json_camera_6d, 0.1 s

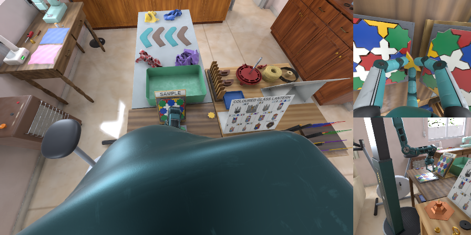R -41 63 891, -2 11 99, 32 -94 11, 15, tips 0 -19 151, 12 7 151, -13 8 151. Base. Camera 909, 0 -41 -91
{"arm": {"position": [-0.041, 0.063, 0.891], "rotation": [-0.948, -0.317, 0.015, 0.317, -0.942, 0.112], "gripper": 0.015, "thumb": [0.000, -0.019, 0.151], "index": [0.012, 0.007, 0.151], "middle": [-0.013, 0.008, 0.151]}, "base": [0.000, 0.000, 0.000]}

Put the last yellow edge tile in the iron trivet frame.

{"arm": {"position": [-0.018, 0.062, 0.896], "rotation": [-0.820, -0.561, 0.112, 0.572, -0.805, 0.160], "gripper": 0.001, "thumb": [0.000, -0.012, 0.149], "index": [0.007, 0.004, 0.148], "middle": [-0.004, 0.002, 0.146]}, "base": [0.000, 0.000, 0.000]}
